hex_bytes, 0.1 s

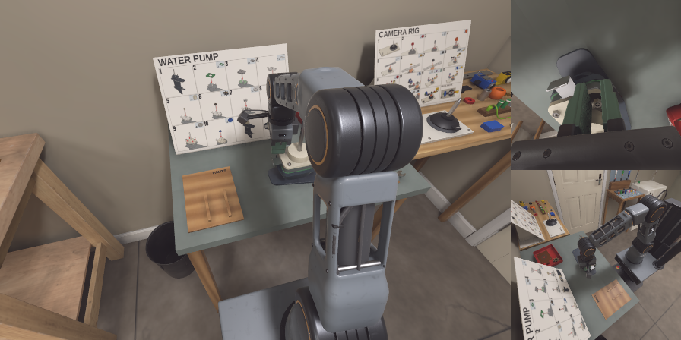R 66 492 524, 0 100 0, -5 0 100, 15. Base. Head -14 49. Camera 590, 0 75 66, 100 0 0

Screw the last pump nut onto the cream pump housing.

8027DA8097F88035A0D6E800800800800800
